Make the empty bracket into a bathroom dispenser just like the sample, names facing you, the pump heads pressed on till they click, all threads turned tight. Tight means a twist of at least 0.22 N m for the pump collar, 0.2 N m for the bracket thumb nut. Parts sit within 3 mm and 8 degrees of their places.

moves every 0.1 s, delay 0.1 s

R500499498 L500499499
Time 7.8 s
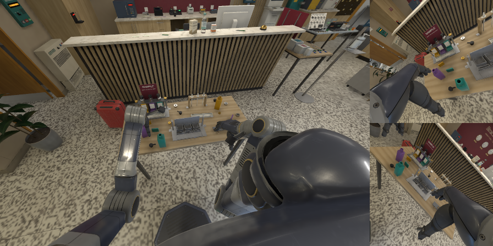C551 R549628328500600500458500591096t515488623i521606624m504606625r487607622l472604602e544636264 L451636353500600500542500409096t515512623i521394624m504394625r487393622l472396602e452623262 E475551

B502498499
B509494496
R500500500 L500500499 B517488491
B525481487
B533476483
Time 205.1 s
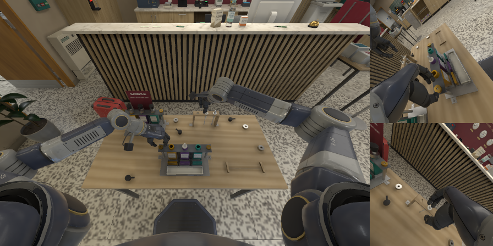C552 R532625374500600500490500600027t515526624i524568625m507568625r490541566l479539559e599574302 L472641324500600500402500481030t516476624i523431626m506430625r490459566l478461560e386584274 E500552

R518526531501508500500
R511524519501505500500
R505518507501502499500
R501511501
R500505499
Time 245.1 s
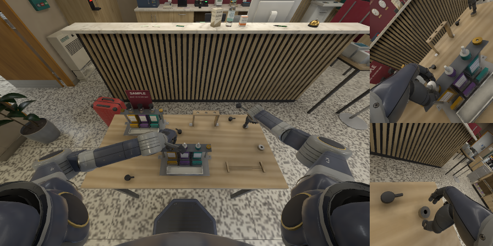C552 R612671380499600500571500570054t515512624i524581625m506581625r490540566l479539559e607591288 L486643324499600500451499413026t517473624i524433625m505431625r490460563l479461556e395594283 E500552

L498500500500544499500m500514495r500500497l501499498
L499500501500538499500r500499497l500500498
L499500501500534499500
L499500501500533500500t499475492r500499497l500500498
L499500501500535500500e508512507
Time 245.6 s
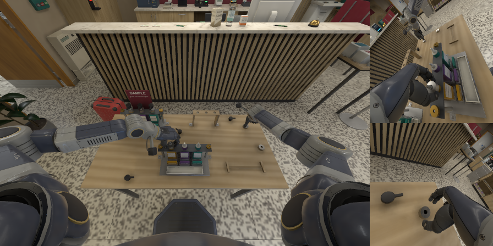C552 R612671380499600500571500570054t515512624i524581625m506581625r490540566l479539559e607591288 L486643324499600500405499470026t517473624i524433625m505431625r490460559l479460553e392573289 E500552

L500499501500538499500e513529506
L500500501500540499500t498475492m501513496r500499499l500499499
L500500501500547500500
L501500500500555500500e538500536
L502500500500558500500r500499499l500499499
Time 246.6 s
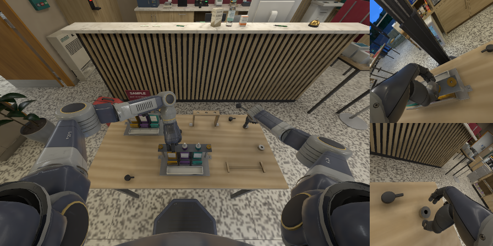C552 R612671380499600500571500570054t515512624i524581625m506581625r490540566l479539559e607591287 L485643324500600501495499600027t516474624i524434625m506431625r490458556l478458551e426576313 E500552

hold
L501499499500501500500
hold
L501500499500500500500
Lt498481494i499509497m500510496r500499500
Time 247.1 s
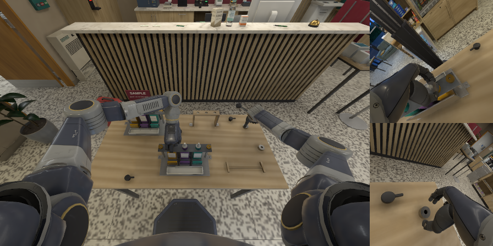C552 R612671380499600500571500570054t515512624i524581625m506581625r490540566l479539559e607591287 L485643324500600500500500600027t516474624i524434625m506431625r490458556l478458551e427576313 E500552

L501499499500499500500t499493498i500503499m500504499
L501499499500494500500t500501500i500499500m500499500r500501500e497498499
L501500498500474500500t500502500i499498500m500498500r500501500
L501500499501453499500t500503500i499497500m500497500e463509482
L500500499501444499500t500503500i499497500m500497500
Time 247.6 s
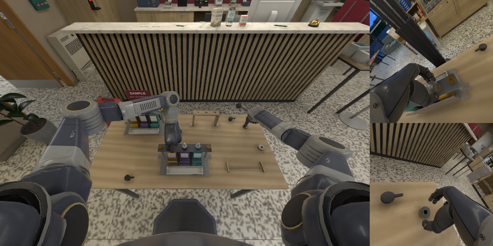C552 R612671380499600500571500570054t515512624i524581625m506581625r490540566l479539559e607591287 L485644324499600500473500596032t516476624i524431625m507429626r490458556l478458551e417577309 E500552

L498499499500442500500i500498500e453508468
L499499499500442499500m500501500
L499499498500443499500m500501500e461498466
L500499498500451499500t500501500r500500501l500500501
L500499499501459500500r500501502l500502503
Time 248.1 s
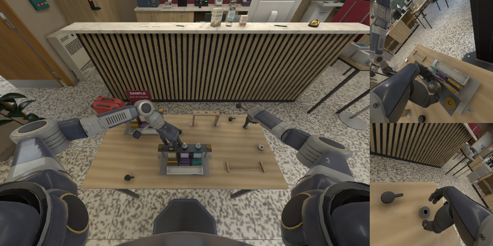C552 R612671380499600500571500570054t515512624i524581625m506581625r490540566l479539559e607591287 L486643324499600500402499521036t516479624i524428625m507427626r490458556l478458551e396578292 E500552

L500500499501462500500t499500500r500501506l501503504
L499500498500464500500l500501504e490492490
L500500497499466499500i500499500l501500503e494518485
L500500498500466499500r500500502l500500502e498537481
L500499499501462500500r500500502l500500502e506545483
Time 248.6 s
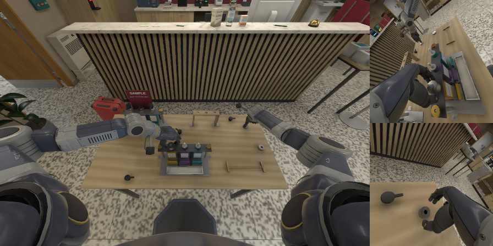C552 R612671380499600500571500570054t515512624i524581625m506581625r490540566l479539559e607591287 L486644324500600499411500454036t515479624i524428625m507427626r490459562l478460556e390582283 E500552

L500499500500457501500l500500502
L499499501500453501500r499500502
L499500501501448501500r499500502l500500502
L500500500501444501500r500500502e552546513
L500500499500442501500l501500501e560536520
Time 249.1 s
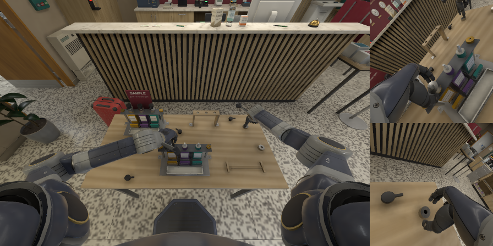C552 R612671380499600500571500570054t515512624i524581625m506581625r490540566l479539559e607591288 L486643325501600500480500402037t515479624i524427625m507427626r490459565l478460559e407609282 E500552

L499501498500445501500e558523522
L499501497500466501500l501501501
L499501498500488502500
hold
hold
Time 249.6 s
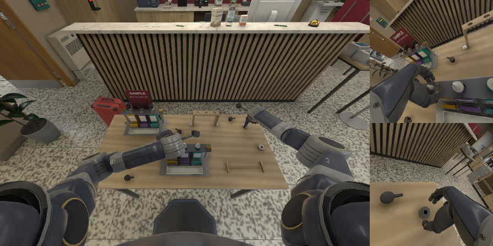C552 R612671380499600500571500570054t515512624i524581625m506581625r490540566l479539559e606591287 L485643324500600501542501409037t515479624i524427625m507427626r490459566l479461560e423615287 E500552

hold
hold
L500499499500501500500t500495500i500505500m500506500
L500499499500502500500
L499500498500503500500t500495500i500505500m500506500
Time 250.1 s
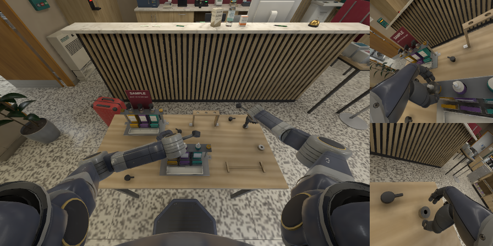C552 R612671380499600500571500570054t515512624i524581625m506581625r490540566l479539559e607591288 L486643324500600500541501409032t515477624i524430625m507430626r490459566l479461560e423615288 E500552

L499500499500506500500t500500499i500505500m500500499
L499500500500526500500t500495499i499502500m500504499e471488494
L499500499500547500500t501484496i499506498m500508497r500500498l500500498e447474488
L498500498499556500500t502475493i498509497m499512496r500500497
L498500498499558500500t501473492i499511497m499513495l501500497e445455485
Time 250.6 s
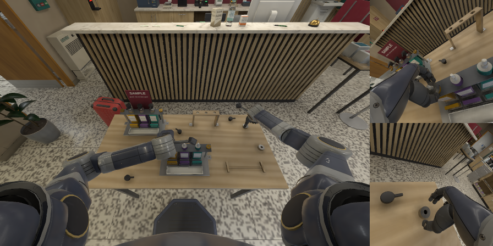C552 R612671380499600500571500570054t515512624i524581625m506581625r490540566l479539559e607591288 L486643324499600500493500400028t516476624i524433625m507432625r490459565l479461559e404605283 E500552

L498500498500554499500i499511497r500500497l501499497
L498500499500549499500r500500497
L499500500500544499500t499475492l500500497
L499500500500538499500r500500497l500500498
L498499501500534499500
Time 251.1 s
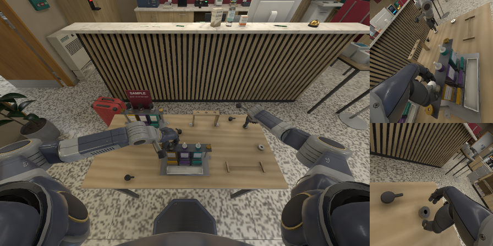C552 R612671380499600500571500570054t515512624i524581625m506581625r490540566l479539559e607591288 L486644324499600500415499447027t517475624i524433625m506432625r490459561l479461555e391578286 E500552

L498499501500533500500r499499497l500499498
L499500501500535500500e510508510
L500500500500538499500e514526508
L500499500499540499500t498475492r500499498l500499498
L500500500499547500500
